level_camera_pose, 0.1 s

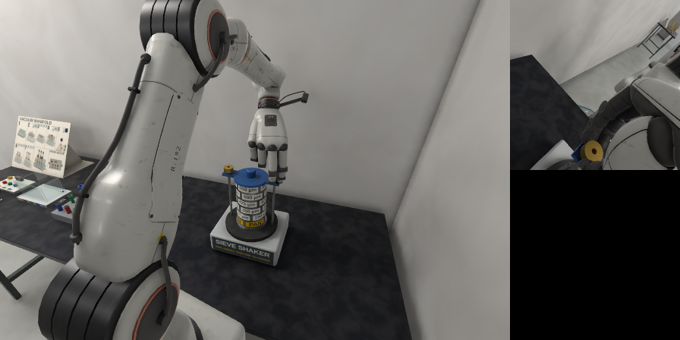R 63 370 616, 1 100 0, -2 0 -100, 21, tips 22 45 176, 35 86 178, 8 89 178, -14 60 79, -31 60 72. Base. Camera 671, 0 50 87, 100 0 0
R516592404501600500498500400021t500500500i500500500m500500500r500500500l500500500 B500500500

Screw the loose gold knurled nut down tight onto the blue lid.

R515592404499600500453499412007t502523492i497488496m500488495r499502499l501499501
